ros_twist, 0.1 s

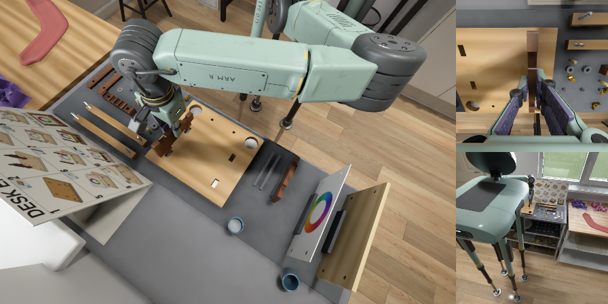R 657 -77 888, -1 1 -100, 3 -100 -1, 11. Base. Camera 804 170 1375, -34 -18 -92, -57 82 5

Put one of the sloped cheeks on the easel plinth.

twist: {linear: {x: -0.004, y: -0.009, z: -0.020}, angular: {x: 0.00, y: 0.00, z: 0.00}}
gripper: {position: 0.000}
cmd_vel: {linear: {x: 0.000, y: 0.000}, angular: {z: 0.00}}
